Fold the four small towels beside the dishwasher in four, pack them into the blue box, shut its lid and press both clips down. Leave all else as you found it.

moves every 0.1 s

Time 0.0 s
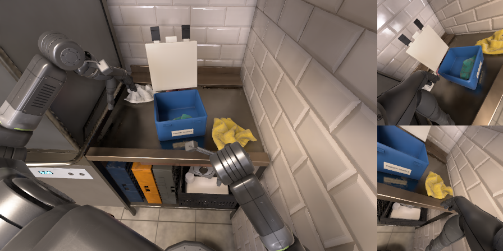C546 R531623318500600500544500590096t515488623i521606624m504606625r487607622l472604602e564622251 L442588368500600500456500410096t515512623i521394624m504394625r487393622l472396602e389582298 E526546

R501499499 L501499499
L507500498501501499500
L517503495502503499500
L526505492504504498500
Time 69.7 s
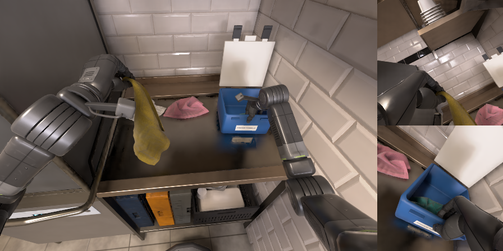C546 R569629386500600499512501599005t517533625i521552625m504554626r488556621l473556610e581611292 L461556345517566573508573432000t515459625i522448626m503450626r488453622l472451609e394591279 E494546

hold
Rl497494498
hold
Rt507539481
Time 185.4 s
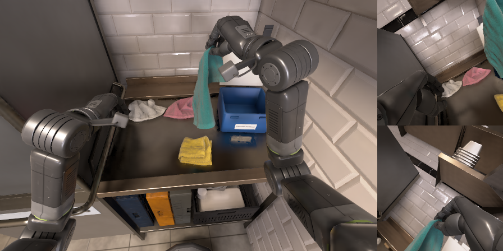C546 R517543366465562570473422556000t515539625i522552626m503551626r488547621l473549609e568604303 L451586341513589543512542410018t515470624i521437625m504436625r488436622l472434610e416618268 E494546

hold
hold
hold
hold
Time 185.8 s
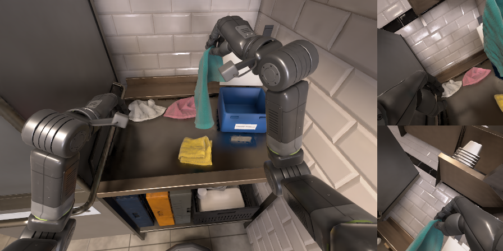C546 R517543366465562570473422556000t515539625i522552626m503551626r488547621l473549609e568604303 L451586341513589543512542410018t515470624i521437625m504436625r488436622l472434610e416618268 E494546

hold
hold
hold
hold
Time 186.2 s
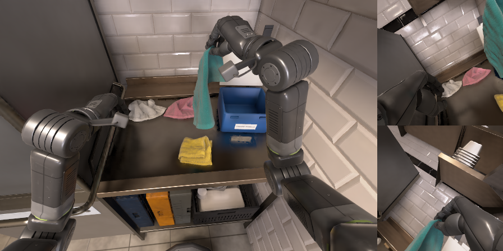C546 R517543366465562570473422556000t515539625i522552626m503551626r488547621l473549609e568604303 L451586341513589543512542410018t515470624i521437625m504436625r488436622l472434610e416618268 E494546

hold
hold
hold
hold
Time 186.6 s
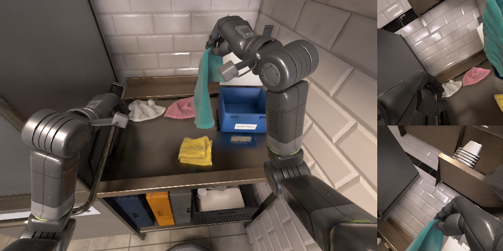C546 R517543366465562570473422556000t515539625i522552626m503551626r488547621l473549609e568604303 L451586341513589543512542410018t515470624i521437625m504436625r488436622l472434610e416618268 E494546

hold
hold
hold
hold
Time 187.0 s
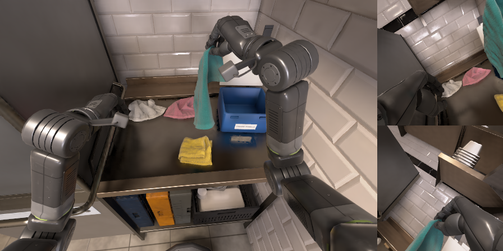C546 R517543365465562570473422556000t515539625i522552626m503551626r488547621l473549609e568604303 L451586341513589543512542410018t515470624i521437625m504436625r488436622l472434610e416618268 E494546

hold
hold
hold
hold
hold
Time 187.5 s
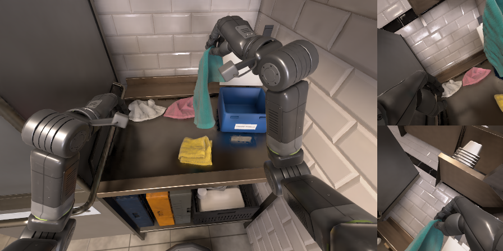C546 R517543366465562570473422556000t515539625i522552626m503551626r488547621l473549609e568604303 L451586341513589543512542410018t515470624i521437625m504436625r488436622l472434610e416618268 E494546

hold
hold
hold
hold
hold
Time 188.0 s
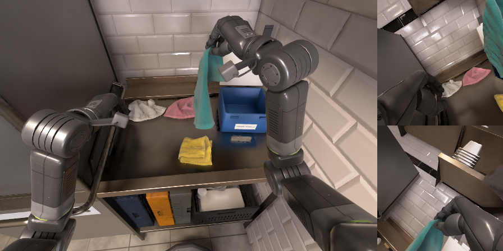C546 R517543366465562570473422556000t515539625i522552626m503551626r488547621l473549609e568604303 L451586341513589543512542410018t515470624i521437625m504436625r488436622l472434610e416618268 E494546

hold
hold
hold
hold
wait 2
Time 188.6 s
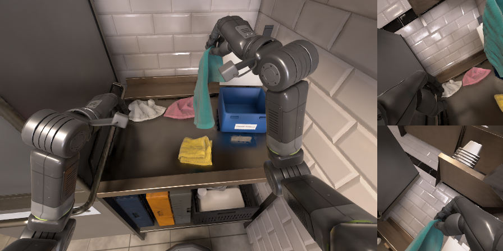C546 R517543366465562570473422556000t515539625i522552626m503551626r488547621l473549609e568604303 L451586341513589543512542410018t515470624i521437625m504436625r488436622l472434610e416618268 E494546

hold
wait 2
R500498499501497500500 L504499500499501496500t500504500i500496500m500496500r500496500l500496500
R499496499501494501500 L507500501497501492500t500509500i500490500m500491500r500490500l500491500
R500494499500492501500 L510501503496502490500t500513500i500487500m500487500r500487500l500488500
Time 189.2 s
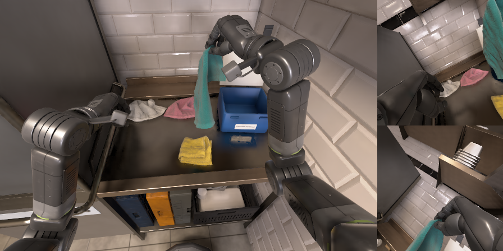C546 R516543366462561569471421554000t515539625i522553626m503551626r488547621l473549609e569604303 L453586342519589541513539409025t515474624i521433625m504433625r488432622l472430610e418619268 E494546

R500493499500489501500 L513501504495502488500t500510500
R500493499501488501500 L514502504494502487500m500495500
R499493499501489500500 L513502503495503487500
R499493499501489500500 L513502503495503487500e504500502
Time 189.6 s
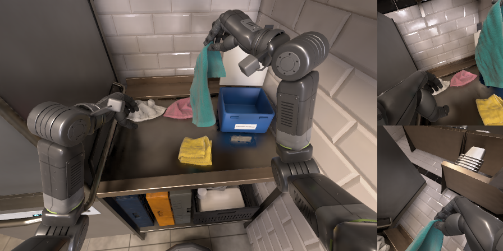C546 R515540365451561562463421548000t515539625i522553626m503551626r488547621l473549609e572601303 L459587343537587533516529406045t515483624i521423625m504423625r488423622l472421610e424620270 E494546

R498493499500488501500 L513502504494503487500e497498502
R498494499500488501500 L512502505495502487500e500500501
R498493499501489501500 L511502505496502487500e500501499
R498493499501489501500 L511504505497503486500e497502496
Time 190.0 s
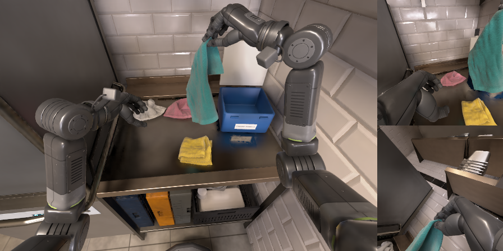C546 R514538365440560553456420540000t515540625i522553626m503551626r488547621l473549609e575598305 L465589345555580524517518403045t515484624i521423625m504423625r488423622l472421610e424620270 E494546

R498493499501489500500 L510504506498504486500e500504494
R499493500500488500500 L510505507498504486500e500504493
R499493500500488501500 L510504508498503486500e497503493
R498493500501489501500 L510505508498503486500e501504493
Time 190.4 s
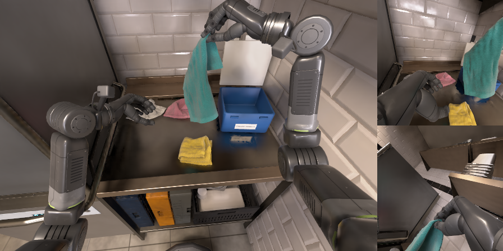C546 R513535365431559542450419532000t515540625i522553626m503551626r488547621l473549609e575594307 L471590349572567518515511402045t515484624i521423625m504423625r488423622l472421610e423621268 E494546

R497494500501489500500 L509505507499503486500e507506493
R498493499500489500500 L510505507499503486500e504505494
R498493499500488501500 L510505507499503486500e499503495
R498493500501488501500 L510505508498503486500e502502496
